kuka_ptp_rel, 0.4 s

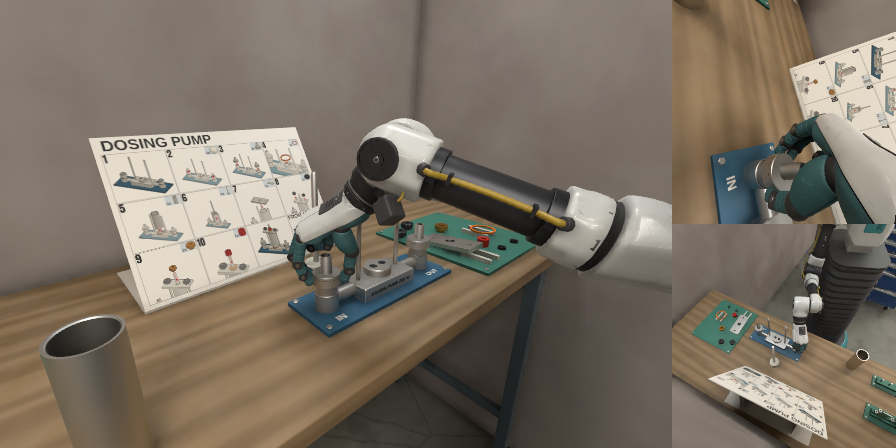R joints 11 11 96 13 -68 -25, 513 -303 888, 9 -23 -97, 93 36 0, 37, tips 14 19 124, 24 70 125, 6 71 125, -10 41 63, -22 39 57. Torso joints 443. Base. Camera 282 106 1133, 43 -84 -33, -89 -46 -1

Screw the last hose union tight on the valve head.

PTP_REL {A1 5.82, A2 -10.86, A3 -12.36, A4 -36.85, A5 -4.61, A6 43.77}
GRIP(21.6)
SET_thumb({thumb_x 1.5, thumb_y 7.2, thumb_z -3.3})
SET_index({index_x -0.4, index_y -4.1, index_z -1.1})
SET_middle({middle_x -0.5, middle_y -4.0, middle_z -1.5})
SET_ring({ring_x 0.1, ring_y 0.5, ring_z -3.9})
SET_little({little_x 0.5, little_y 1.1, little_z -2.5})
